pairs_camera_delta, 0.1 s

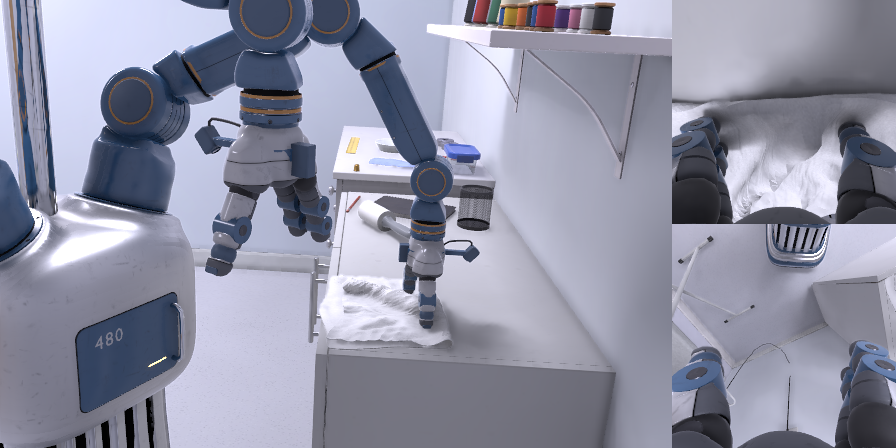R -68 13 680, -5 95 29, 55 -22 81, 115, tips 0 -72 116, 15 70 117, -15 70 117. L 150 132 1172, -5 96 28, 1 28 -96, 111, tips 0 64 119, 15 -69 118, -15 -70 118. Camera 1336, 5 -95 -29

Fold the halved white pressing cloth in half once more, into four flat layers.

R: position x=+1 y=+0 z=+0 | L: position x=+14 y=+9 z=-10 rotation rx=+0.8 ry=-1.2 rz=-0.1 grip=-3 thumb thumb_x=+0 thumb_y=-2 thumb_z=+1 index index_x=+1 index_y=+0 index_z=+1 middle middle_x=+0 middle_y=+0 middle_z=+0
